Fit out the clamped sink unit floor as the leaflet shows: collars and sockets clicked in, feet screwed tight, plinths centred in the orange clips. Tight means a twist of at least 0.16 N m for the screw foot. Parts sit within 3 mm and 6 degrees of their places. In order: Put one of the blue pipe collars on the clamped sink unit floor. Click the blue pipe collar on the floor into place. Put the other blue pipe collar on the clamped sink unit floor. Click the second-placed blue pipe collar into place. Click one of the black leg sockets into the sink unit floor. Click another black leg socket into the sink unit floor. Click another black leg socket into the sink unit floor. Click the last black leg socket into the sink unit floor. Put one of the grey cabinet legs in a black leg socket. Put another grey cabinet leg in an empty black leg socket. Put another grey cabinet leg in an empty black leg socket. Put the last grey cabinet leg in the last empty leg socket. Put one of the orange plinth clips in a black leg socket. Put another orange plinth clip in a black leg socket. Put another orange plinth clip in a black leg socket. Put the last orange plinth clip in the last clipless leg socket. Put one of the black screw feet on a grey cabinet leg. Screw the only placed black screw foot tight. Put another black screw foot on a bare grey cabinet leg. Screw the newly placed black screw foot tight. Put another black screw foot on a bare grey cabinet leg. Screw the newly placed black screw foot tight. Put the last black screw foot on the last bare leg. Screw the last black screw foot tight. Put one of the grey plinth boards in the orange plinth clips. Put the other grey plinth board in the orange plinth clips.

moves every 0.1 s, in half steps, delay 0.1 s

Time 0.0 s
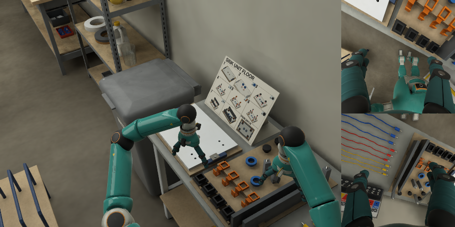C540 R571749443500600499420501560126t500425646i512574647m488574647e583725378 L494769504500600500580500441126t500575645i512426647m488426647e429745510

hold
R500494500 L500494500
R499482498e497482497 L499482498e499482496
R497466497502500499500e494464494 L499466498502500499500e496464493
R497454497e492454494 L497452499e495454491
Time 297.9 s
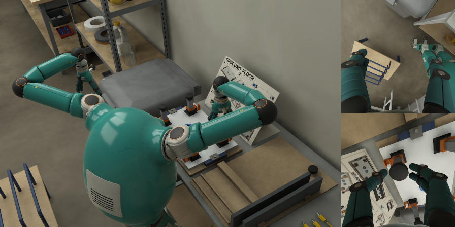C540 R533786569500600500410500456047t500468646i512532647m488532647e564714502 L368770631500600500584500446126t500575645i512426647m488426647e314719581

R498498501500380500500
R499500503499380498500e503504501
R501500502499382498500
R498500501500382500500
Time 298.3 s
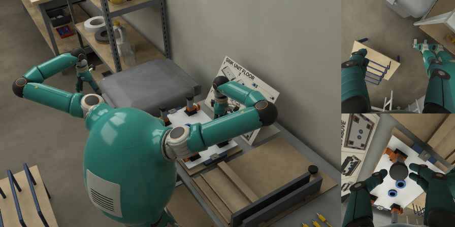C540 R533786569500600500467500406047t500468646i512532647m488532647e565716502 L368770631500600500584500446126t500575645i512426647m488426647e314719580

R497502499500380500500e502504499
R499500498502380499500
R500498500502382499500
R498500501502382499500
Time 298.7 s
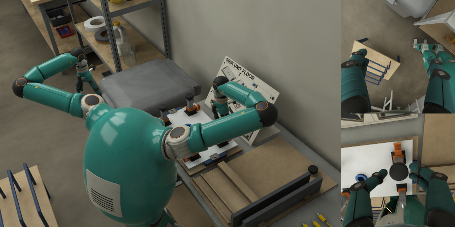C540 R533786569500600500553500415047t500468646i512532647m488532647e565717502 L368770631500600500584500446126t500575645i512426647m488426647e314719581

R497500499499380498500e503506501
R499500498499380498500
R500500500500382500500e501502497
R499500498500382500500
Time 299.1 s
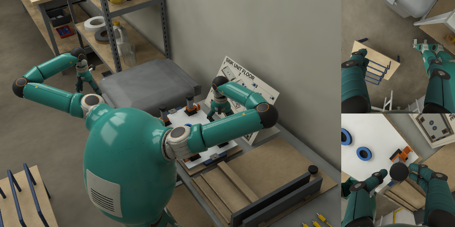C540 R533786569500600500599500488047t500468646i512532647m488532647e566719503 L368770631500600500584500446126t500575645i512426647m488426647e314719580

R499500498502380499500
R501502497500382500500
R501500497499382498500e501502497
R502500499501380497500
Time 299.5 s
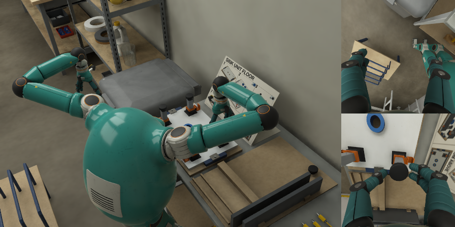C540 R533786568500600500564500577047t500468646i512532647m488532647e566720502 L368770631500600500584500446126t500575645i512426647m488426647e314719581

R502500499500380500500
R502500499500382500500
R500500500500390500500t500505500i500495500m500496500e502504499
R500500500499430498500t500506500m500490500
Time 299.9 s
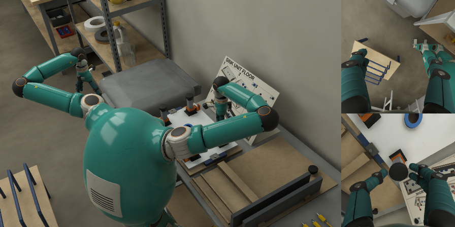C540 R533786568500600500492500600046t500468646i512531647m488532647e567722502 L368770631500600500584500446126t500575645i512426647m488426647e314719581

R500500500t500506500i500495500m500495500
R500500500500496500500t500506500i500494500m500495500
Rt500501500i500495500m500500499
Rt500506498i500496499m500495499
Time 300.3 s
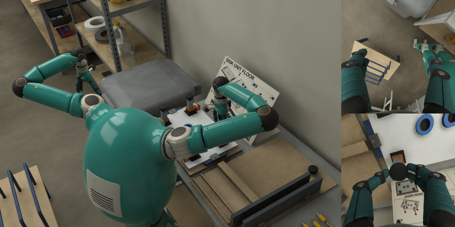C540 R533786568500600500471500596035t500473646i512526647m488526647e567722502 L368770631500600500584500446126t500575645i512426647m488426647e314719580

Rt500511497i500493498m500491498
Rt500512496m500490498
R500500500500508500500t500512496i500492497
R500500500500550500500m500490498
R500500500500594500500
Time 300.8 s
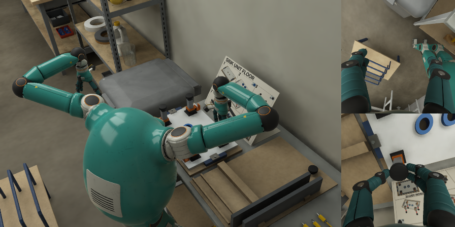C540 R533786568500600500478500598033t500475645i512525646m488525647e567722502 L368770631500600500584500446126t500575645i512426647m488426647e314719580

R498500501500614500500i500492498e497488499
R498500501501618502500t500512496i500491498m500489497
R498500501501620502500t500514496i500490498m500488497
R500500500499620503500t500515495i500489497m500487496
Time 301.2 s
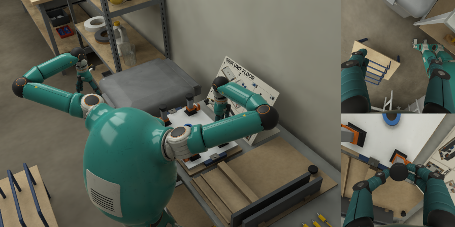C540 R533786568500600500559500581033t500475645i512525646m488525647e566720502 L368770631500600500584500446126t500575645i512426647m488426647e314719580

R499500503498620501500t500516495i500488497m500486496e499490503
R499500503500620500500
R498500501500618500500
R500500500501618502500e497492499
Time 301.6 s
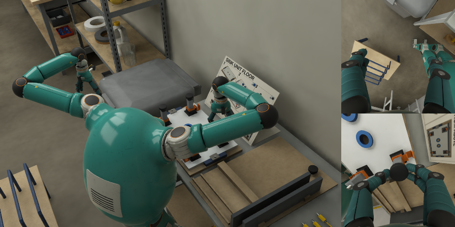C540 R533786569500600500600500494033t500475645i512525646m488525646e566719502 L368770631500600500584500446126t500575645i512426647m488426647e314719580

R501500502501618502500
R501500502501620502500
R501500502500620500500
R503500501498620501500e497490503
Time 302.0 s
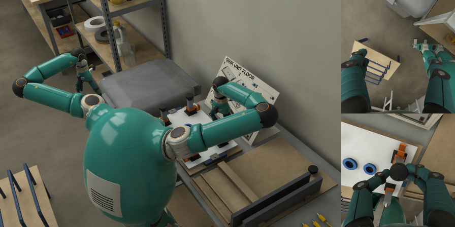C540 R533786569500600500567500425033t500475645i512525646m488525646e566718502 L368770631500600500584500446126t500575645i512426647m488426647e314719580

R502500499501618502500
R500500500501618502500
R500500500501620502500e496488499
R502500499500620500500
